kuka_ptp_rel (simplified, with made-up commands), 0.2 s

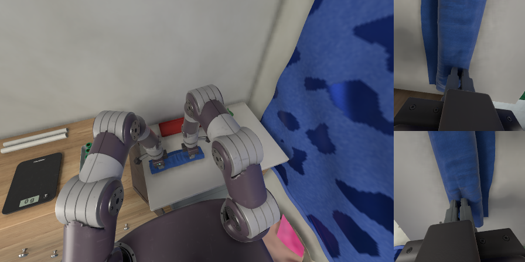R joints -6 42 31 89 0 18 -83, 441 -152 39, -1 0 -100, 100 -2 -1, 9. L joints -25 51 17 91 0 20 -67, 439 16 39, 1 0 -100, -100 3 -1, 9. Torso joints 733. Base. Head -20 52. Camera 13 -26 825, 58 -21 -79, -34 -94 0

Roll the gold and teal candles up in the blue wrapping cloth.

R: PTP_REL {A1 0.00, A2 -1.20, A3 0.99, A4 1.70, A5 -0.02, A6 -1.48, A7 0.02}
R: GRIP(9.4)
L: PTP_REL {A1 -0.60, A2 -1.02, A3 0.84, A4 1.58, A5 -0.05, A6 -1.40, A7 0.65}
L: GRIP(9.6)
